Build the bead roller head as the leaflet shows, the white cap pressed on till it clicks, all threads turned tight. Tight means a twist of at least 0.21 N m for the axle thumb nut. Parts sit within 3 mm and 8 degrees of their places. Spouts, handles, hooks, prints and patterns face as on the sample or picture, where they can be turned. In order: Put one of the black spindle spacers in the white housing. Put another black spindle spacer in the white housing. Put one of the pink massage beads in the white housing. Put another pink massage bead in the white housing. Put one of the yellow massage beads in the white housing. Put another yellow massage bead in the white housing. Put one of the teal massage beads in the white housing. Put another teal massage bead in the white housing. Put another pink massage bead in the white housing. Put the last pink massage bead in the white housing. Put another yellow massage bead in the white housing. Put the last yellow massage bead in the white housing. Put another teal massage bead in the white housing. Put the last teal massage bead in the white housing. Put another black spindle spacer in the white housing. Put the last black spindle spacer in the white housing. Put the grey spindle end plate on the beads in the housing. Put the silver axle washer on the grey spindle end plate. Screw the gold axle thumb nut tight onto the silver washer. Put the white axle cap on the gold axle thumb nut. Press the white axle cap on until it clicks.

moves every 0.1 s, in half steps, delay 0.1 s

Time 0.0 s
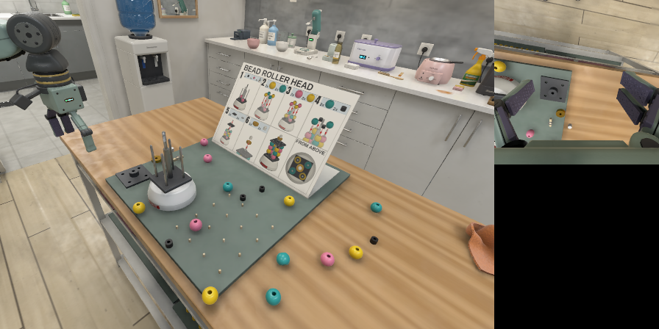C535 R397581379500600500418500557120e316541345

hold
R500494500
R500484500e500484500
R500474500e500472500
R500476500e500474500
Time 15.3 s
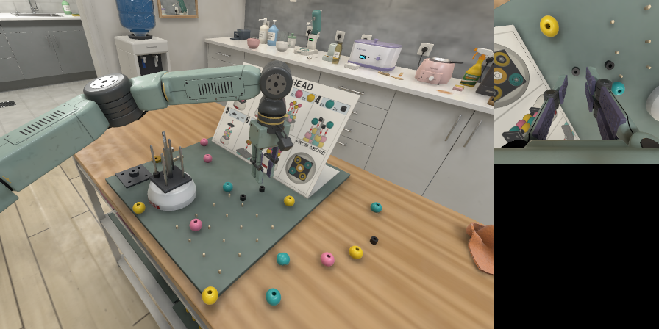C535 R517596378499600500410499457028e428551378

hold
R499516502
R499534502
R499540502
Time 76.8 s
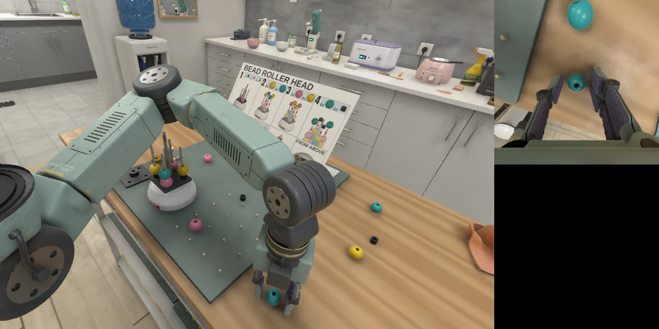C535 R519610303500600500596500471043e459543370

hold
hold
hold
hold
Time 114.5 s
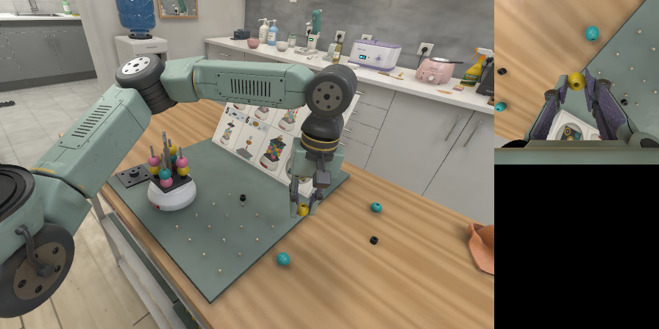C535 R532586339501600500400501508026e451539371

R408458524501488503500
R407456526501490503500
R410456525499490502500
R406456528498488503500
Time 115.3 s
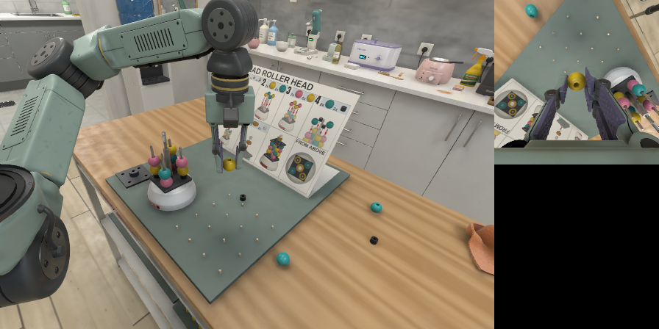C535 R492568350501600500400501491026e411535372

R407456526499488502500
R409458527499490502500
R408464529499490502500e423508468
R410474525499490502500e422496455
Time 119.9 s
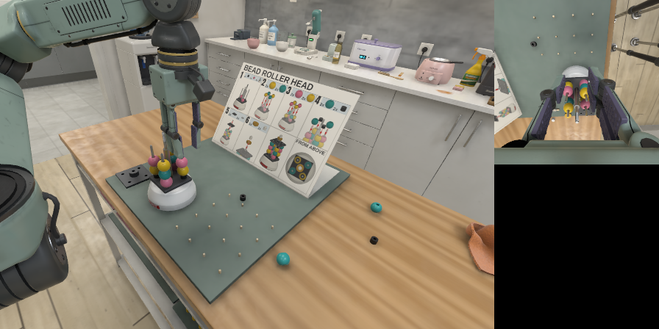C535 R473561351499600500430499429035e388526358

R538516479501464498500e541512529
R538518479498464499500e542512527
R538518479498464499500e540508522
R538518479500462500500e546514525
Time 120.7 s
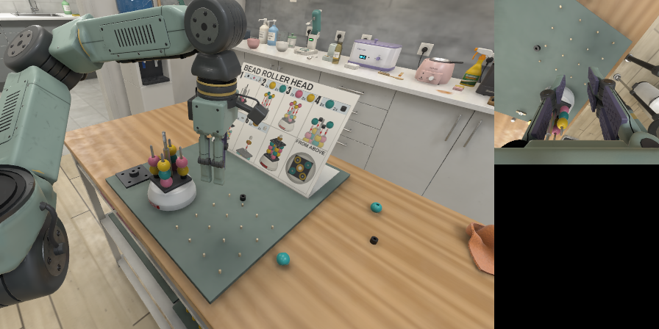C535 R490569342499600500478499402035e407530368

R538518479500464500500e546512516
R538518479500462500500e544502508
R538518479500462500500e544502505
R538516479501464498500e545506506
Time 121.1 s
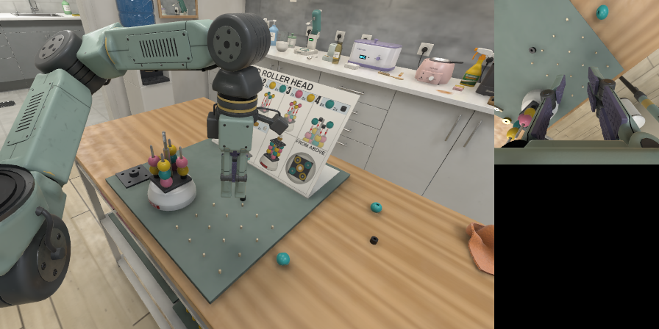C535 R499573337499600500506500400035e417531371

R538518479501464498500e548514510
R537518478500464500500e550516509
R538518479498462499500e546506502
R538518479498462499500e545512503
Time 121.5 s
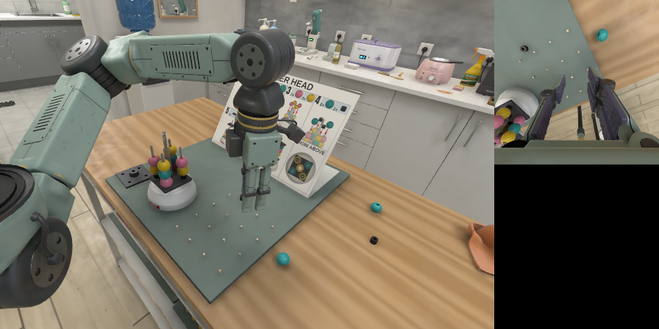C535 R507577332499600500533500406035e428533372

R537516480501464498500e546512502
R538520479500464500500e545508499
R536520479500464500500e547516500
R533522480500464500500e542514500
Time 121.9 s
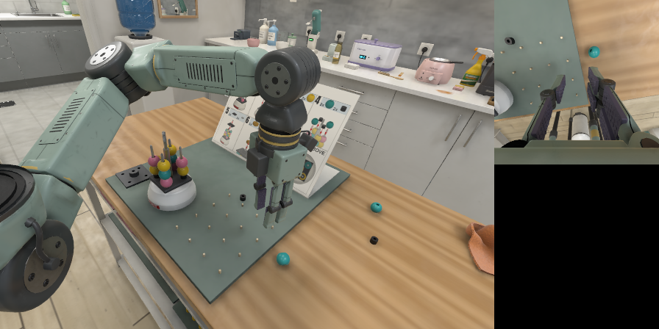C535 R515581328499600500558500419035e438535372

R532526482501462498500e532500493
R527530486501462498500e526504495
R522532487500464500500e530528504
R517538491500464500500e525528505
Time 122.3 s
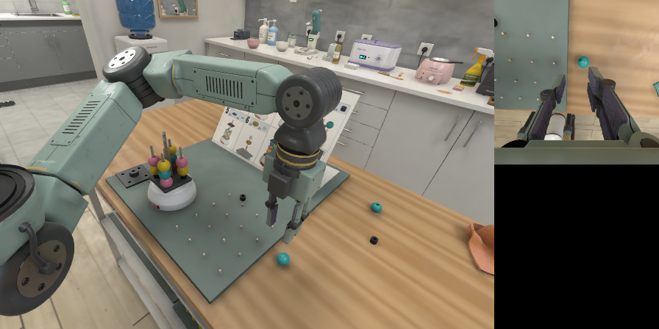C535 R522587324499600500579500438035e446537371

R512546491500464500500
R508544495501468498500
R503538499500476500500
R500524500498486499500
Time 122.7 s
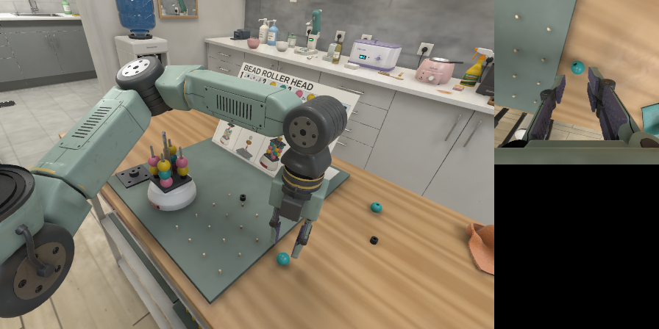C535 R525596322499600500592501461035e450541372

hold
hold
R500498500500500500500
R499500502498498499506
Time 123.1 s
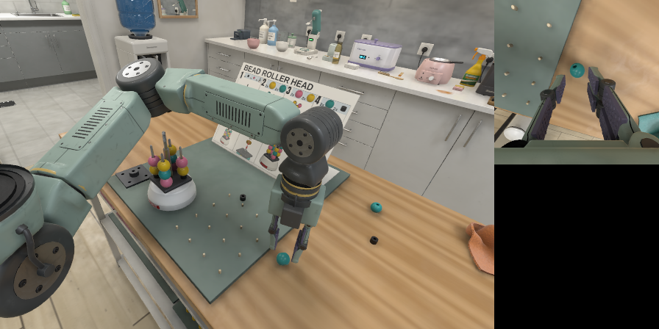C535 R525599322500600499594500466035e450541372

R500506504488496500500
R501510510477494500500
R502512513471494499500
R500514512469492498500
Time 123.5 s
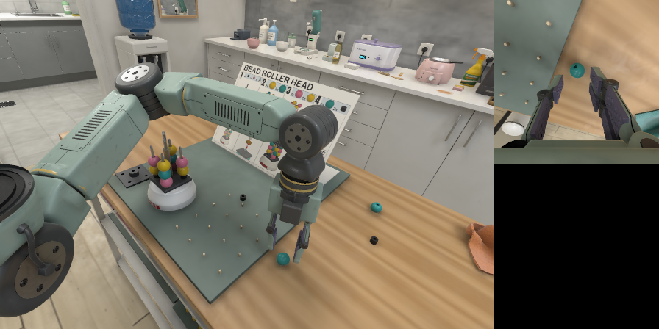C535 R525600323500600491595497469041e447545375

R501516510472492497500
R502520508475494499500
R502524501484496500500
R500524496491498499500
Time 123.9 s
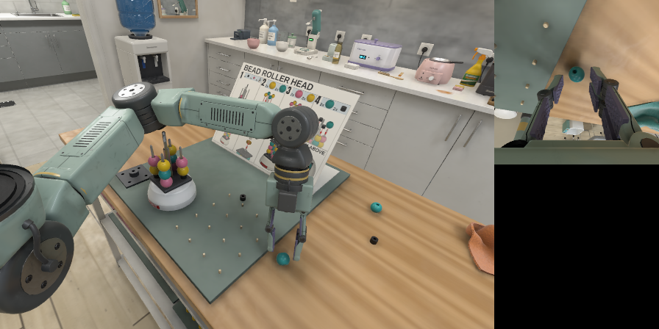C535 R525603325503595470596490476041e441556379

R501524491
R501522491
hold
hold
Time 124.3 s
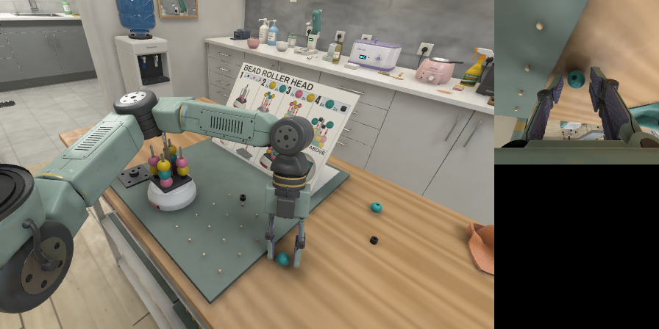C535 R526608324504594466597488477041e441560379

hold
R498506499497500501481
hold
R502502501500500500500
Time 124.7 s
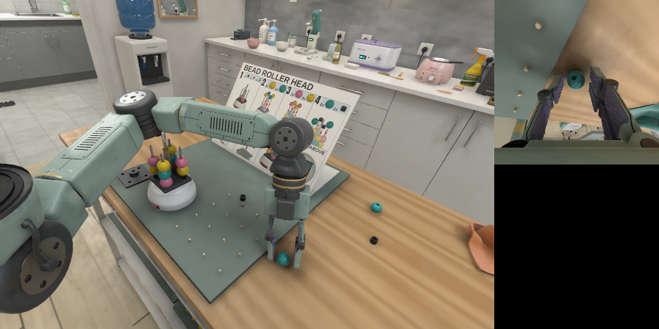C535 R526608324504594467597488477038e440560379

hold
R500502500
hold
hold
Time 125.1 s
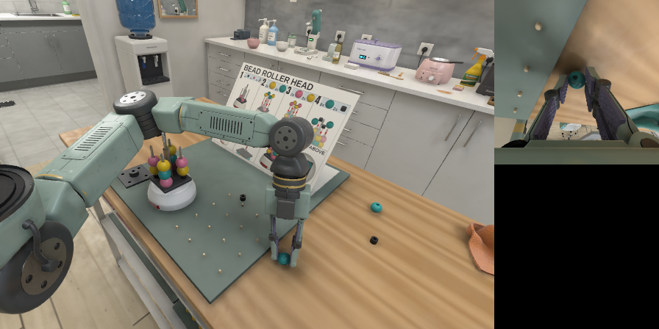C535 R526608324504594467597488477026e440560379

R500500500500500500506
Re499484497
Re498476496
Re495476497
hold
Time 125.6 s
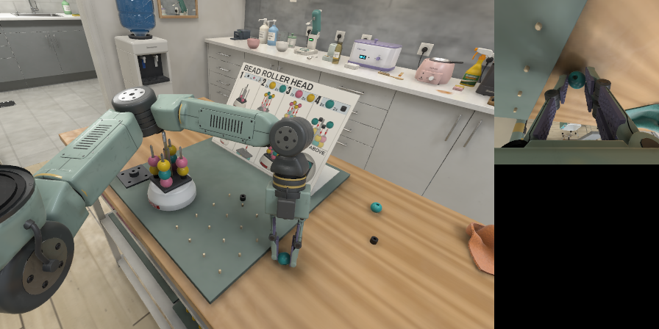C535 R526608324504594467597488477026e440557379

hold
hold
hold
R500500500
Re496474495
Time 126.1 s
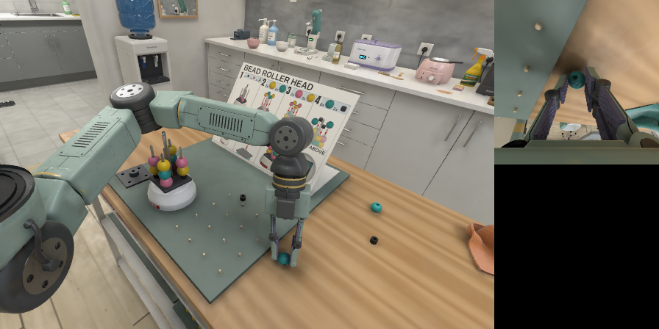C535 R526608324504594467597488477026e440556379

Re496448488
Re493436484
Re495438481
Re496440479
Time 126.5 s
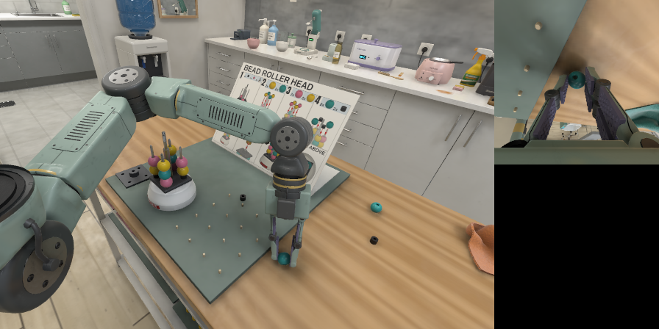C535 R526608324504594467597488477026e439547377

Re497442477
hold
hold
hold
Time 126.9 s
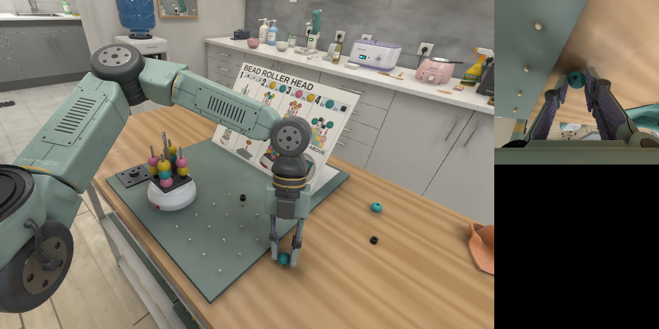C535 R526608324504594467597488477026e439536372

R500500500500500500510
hold
hold
hold
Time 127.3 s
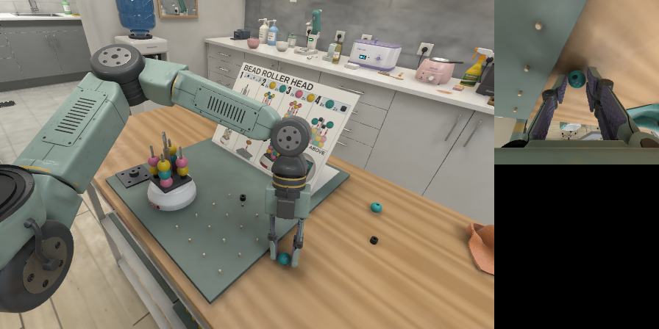C535 R526608324504594467597488477035e438536373

hold
R498504499
R498510496499500502500e501514505
hold
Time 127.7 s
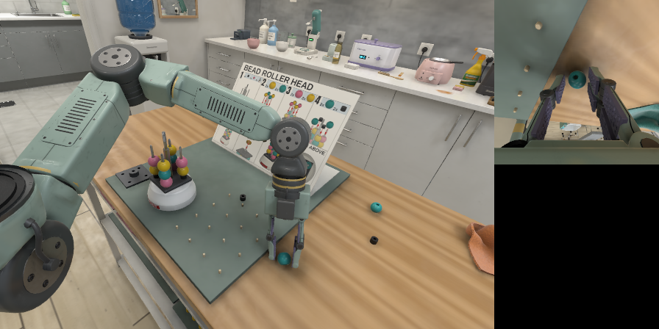C535 R526608324504594467597488477036e438536373

R500504500497500501500
hold
hold
R500500500502500501486
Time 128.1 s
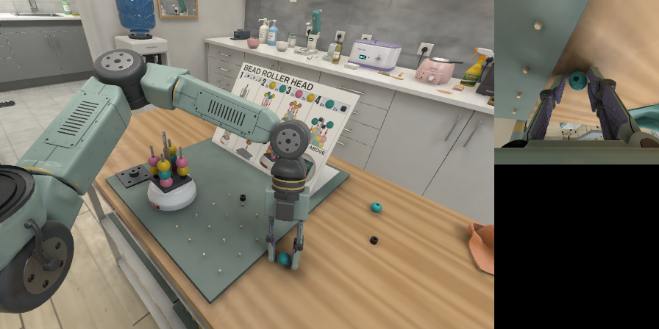C535 R526609324504594466597488477036e439538373

hold
R500500500500500500500
hold
hold
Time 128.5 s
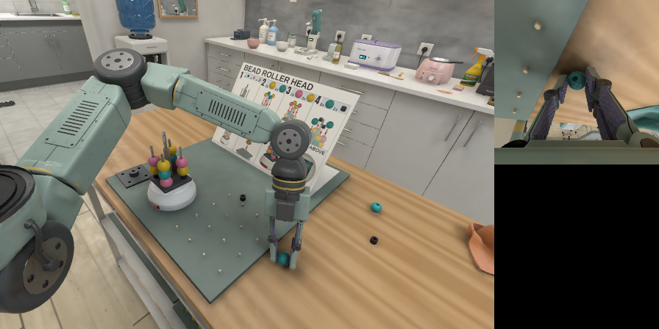C535 R526609324503594466597488477027e439538373

hold
hold
R500484500e498508503
R497464501e496516507
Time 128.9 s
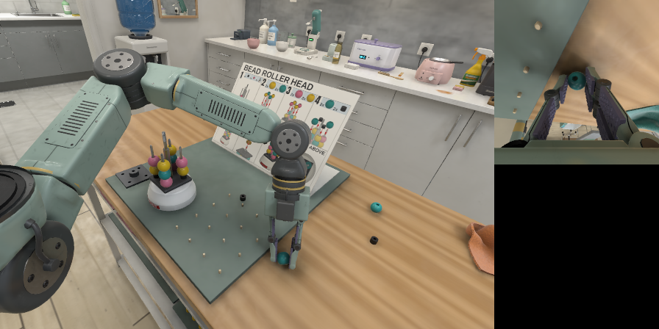C535 R525609324503594466597489477027e439538373

R486448508505508499500e487522511
R472444516511516497500e478516510
R458450524514524497500e472514509
R448456529516528496500e463514508
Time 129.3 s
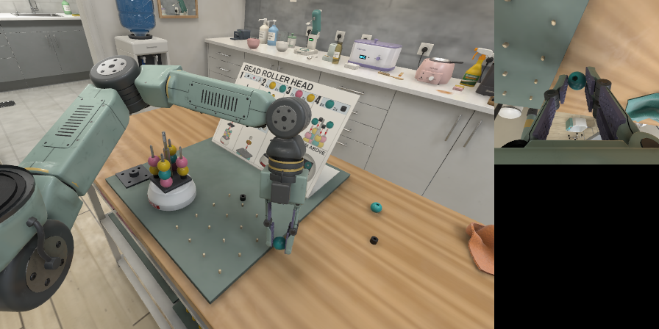C535 R521598326503596471594488469027e436541375

R444460532519530495500e457500502
R441460532522532495500e451486496
R441460532522532495500
R443460533521532496500
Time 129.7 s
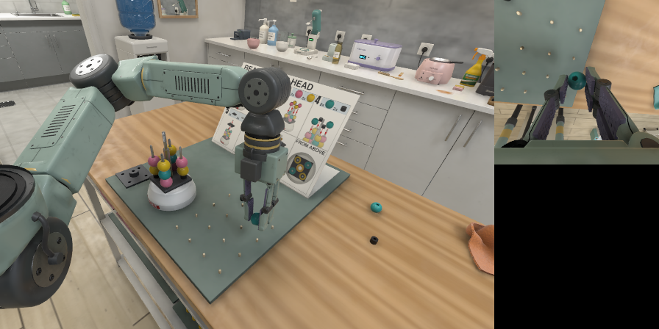C535 R509588333503599485584490447027e426542376

R443460533521532496500
R444460532521532496500
R444460532519530495500
R444460532519530495500e433492483
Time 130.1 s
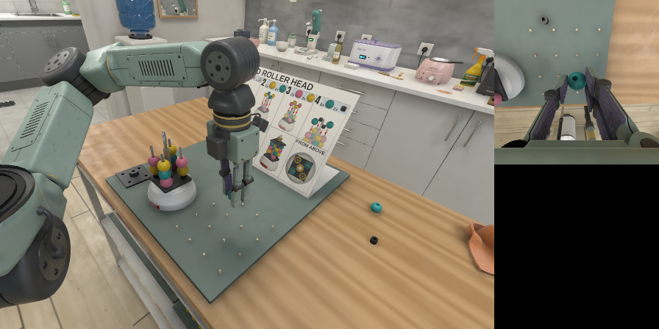C535 R496579341505600500569497428027e413539374

R443458533520532493500
R443458533518532490500
R442460535516532489500e416520477
R441460532514530485500e403510460
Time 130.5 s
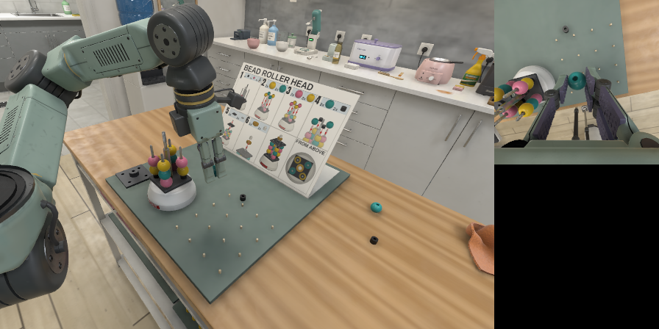C535 R484570348514598512549503413027e398541371

R445458530512530484500e399508451
R445458530510530483500e410526455
R444460532510532483500e417538455
R447460531510532483500e422536451
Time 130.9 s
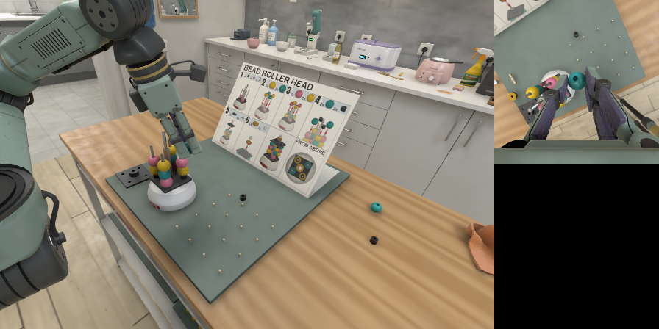C535 R471561355530594516529507405027e377545361

R447458531510530483500e431536452
R445458530510530483500e448550466
R445460530509532482500e457550470
R447460531509530482500e464544471
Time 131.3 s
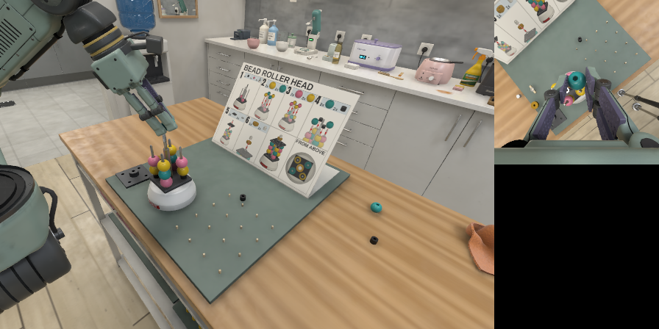C535 R459552361546588514507512401027e362555352

R447464531511530481500e473548479
R450474528510530483500e474544477
R462500521509532482500e479556480
R473530514506530483500
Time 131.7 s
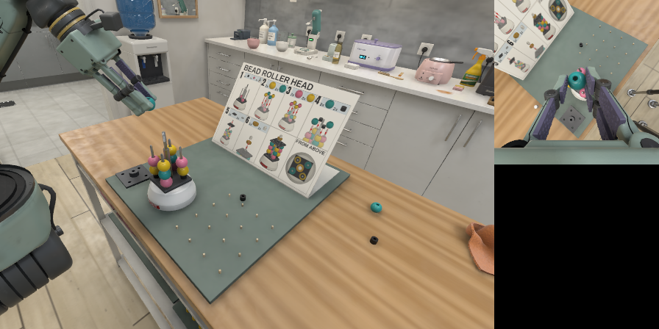C535 R448545367561579507486519403027e355565346

R486560508503528483500
R496580502499524486500
R501576498499516490500
R501556498500508496500
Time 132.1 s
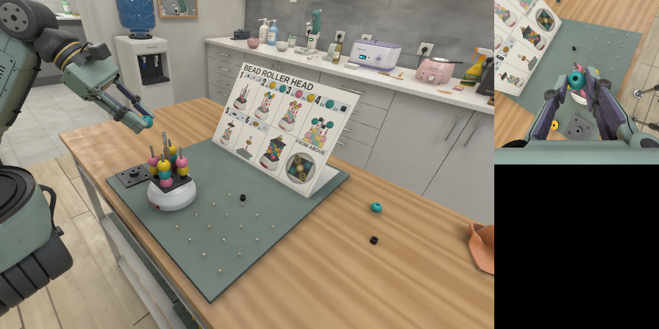C535 R445559369571571495470524407027e355586345

R501530498
hold
hold
hold
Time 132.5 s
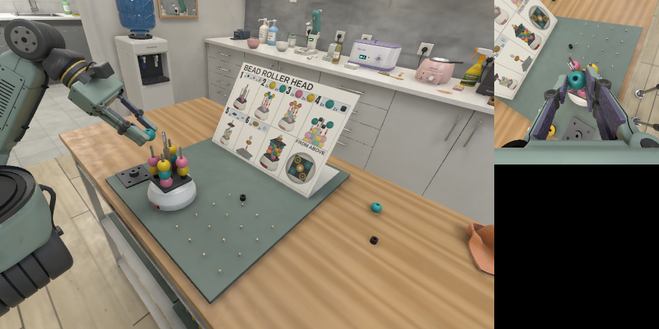C535 R445565369571570494469524408027e356595344

R499512502
R498526503
R499528502
R500526500
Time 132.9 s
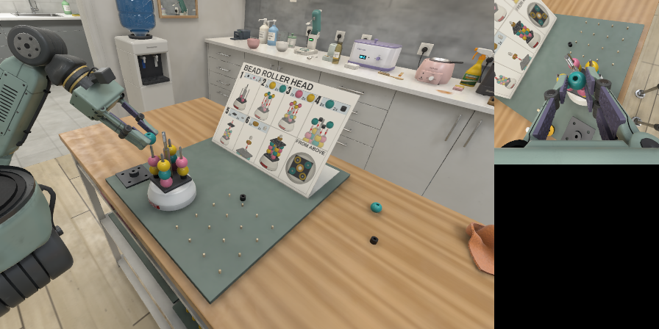C535 R445568369571570494469524408027e356597343

R500526500
R500528500
R500528500e496518484
R500524500e491510480
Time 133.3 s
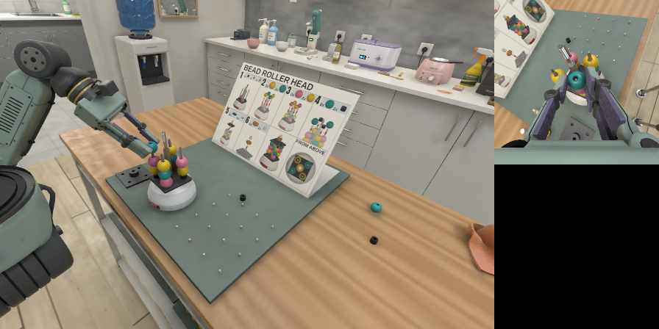C535 R445574369571570494469524408027e357603341

R500514500e494504487
hold
hold
hold
R500500500500500500510
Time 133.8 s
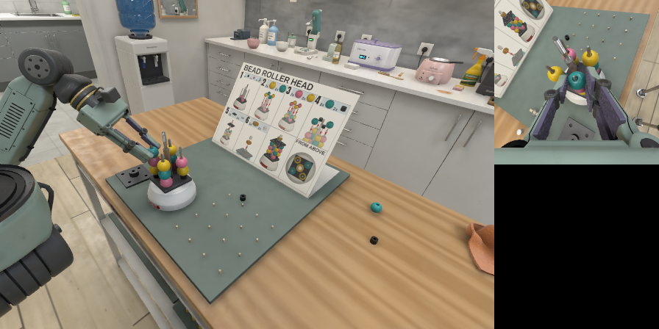C535 R445577369571570494469524408027e356604338

R500500500500500500508
hold
hold
R500488500
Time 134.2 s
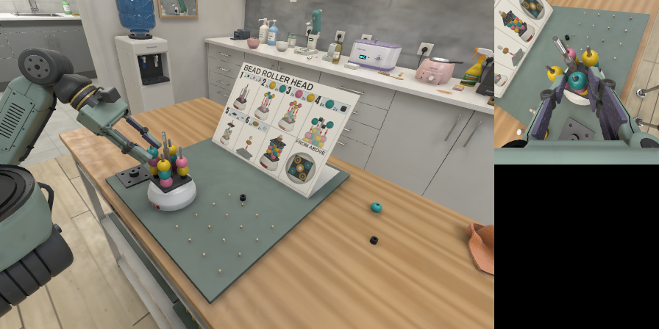C535 R445577369571570494469524408035e356604338

R499470502
R503454499499498502500
R511446497500496504500
R527448493500494512500
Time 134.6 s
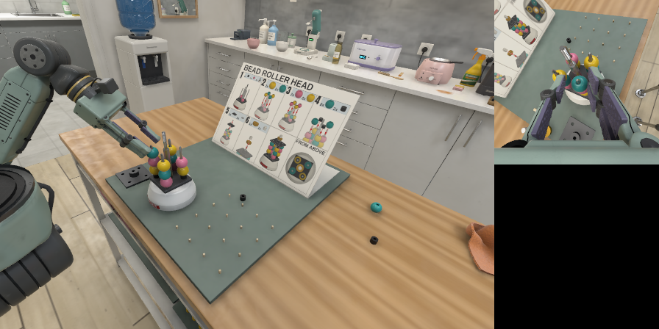C535 R445571369571571495469524408035e355598341

R548458487499488521500
R564468482497484528500
R570476481496482530500
R572476480496482530500
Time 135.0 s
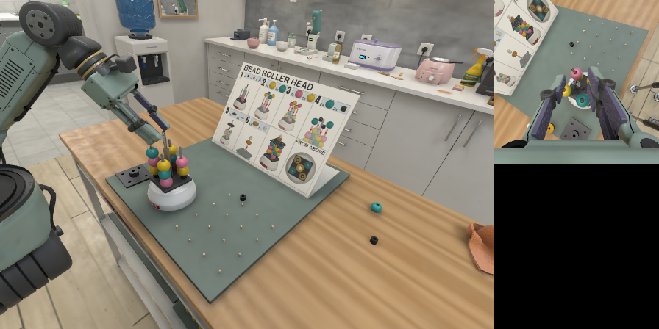C535 R454561367560580499474519405035e357576349

R570476481497482528500
R575476480496480530500
R580478480497480528500
R587482482496480526500
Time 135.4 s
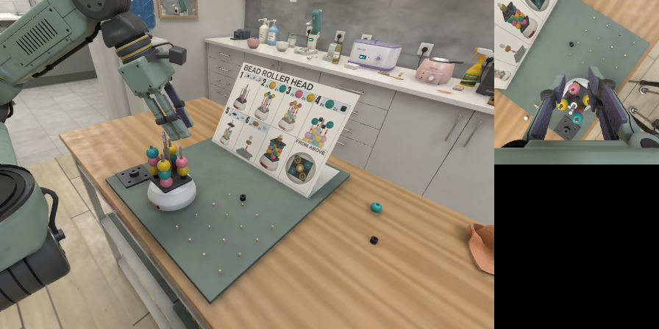C535 R470556362539592503484510402035e370547357

R595486482496480526500e625418533
R601490483497480521500e643456549
R610494484497480517500e647478546
R612502488496482511500e638486531
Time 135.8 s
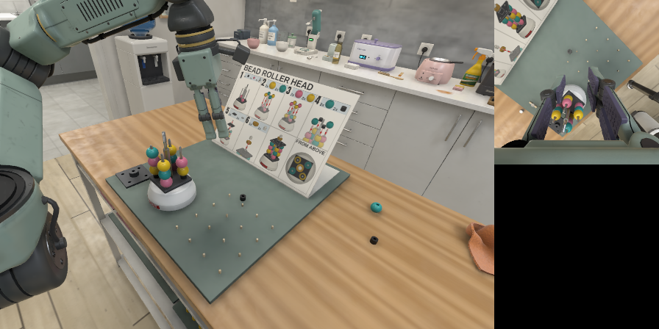C535 R491553358519598505498505400035e396529364

R608508490497484505500e625500521
R610512491499484502500e622508515
R612514492499484502500e613502502
R614514493497486501500e608498490
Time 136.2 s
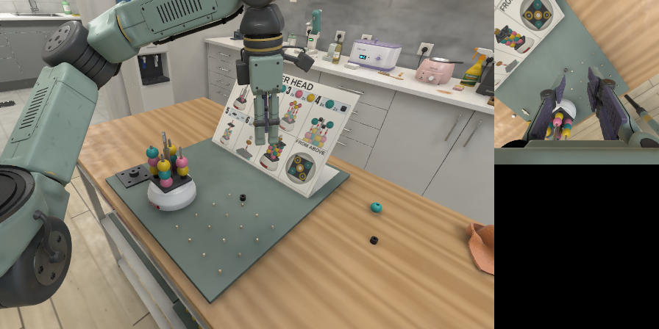C535 R515554356512599504511503401035e426527369

R611512494498486499500e610516491
R611514494498484499500e613522486
R610518496497484501500e607514473
R609524498498484499500
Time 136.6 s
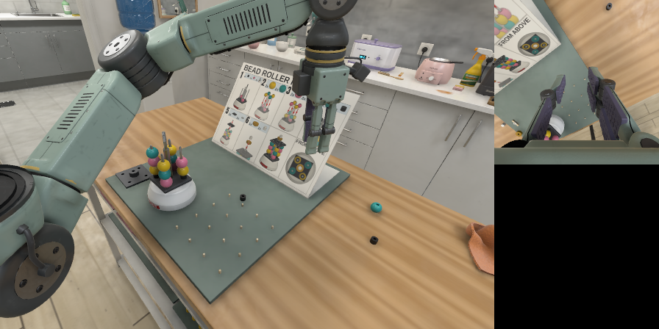C535 R539556354509599504522501403035e451529366

R607532501499486497500
R603546508499486497500
R591558515502486497500
R576568520503488495500
